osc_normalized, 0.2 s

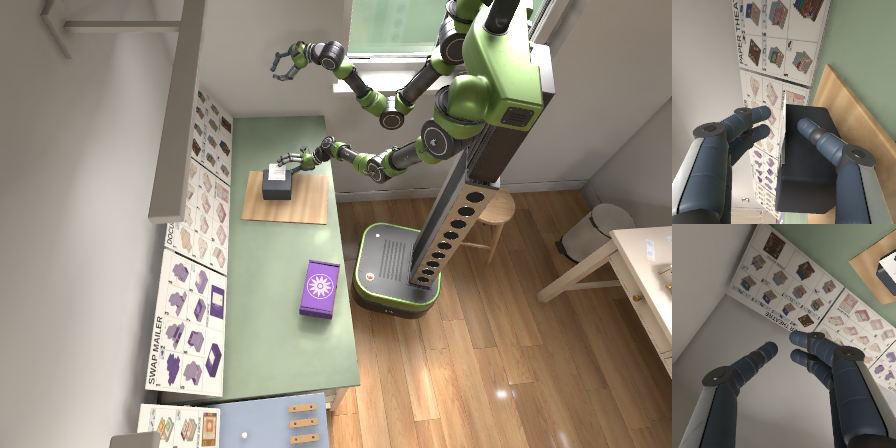R 705 -158 430, 75 27 -61, -62 63 -48, 13, tips 0 -16 145, 12 14 146, -12 14 146. L 655 7 83, 89 46 0, 0 0 -100, 29, tips 0 24 145, 12 -23 146, -12 -22 147. Base. Camera 273 1041 1387, 6 -52 -85, -98 -21 6

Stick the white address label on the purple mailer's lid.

[0.000, 0.000, 0.000, 0.000, 0.000, 0.000, 0.80, 0.000, 0.000, 0.000, 0.000, 0.000, 0.000, 0.000, 0.000, 0.000, 0.000, 0.000, 0.000, 0.000, 0.000, 0.000, 0.68, 0.000, -0.013, 0.000, 0.000, 0.016, 0.000, 0.000, 0.016, 0.000, 0.000, 0.000, 0.000]
